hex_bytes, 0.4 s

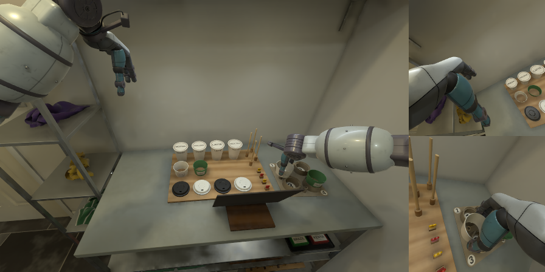R 427 633 598, 0 100 -1, 67 1 75, 75, tips 22 10 153, 33 105 155, 9 105 154. L -277 184 575, 0 100 0, 12 0 -99, 119, tips 22 14 152, 30 -130 154, 6 -130 154. Base. Camera 747, 0 58 81, 100 0 0

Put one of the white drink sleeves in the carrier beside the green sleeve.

5E7C747C87E77FC81A5FF7F07F780080F804800800800800800800800800800800000800800800800800800800800800800800800
